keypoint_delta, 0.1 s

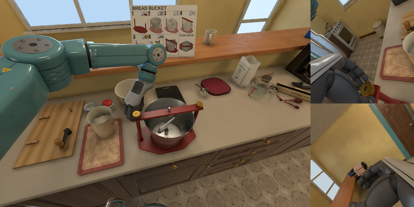R 483 60 355, 8 14 99, 100 0 -8, 40, tips 15 19 124, 21 74 125, 4 74 125. L -73 373 313, 0 100 1, 50 -1 86, 33, tips 15 -23 124, 24 -71 125, 6 -71 126. Base. Head 5 46. Camera 590, 0 72 70, 100 0 0

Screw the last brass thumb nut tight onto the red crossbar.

R499500500500500501500500501t500501500i500500500m500500500 L498501500475499502524499497t501500500i500501500m500500500 B500500500
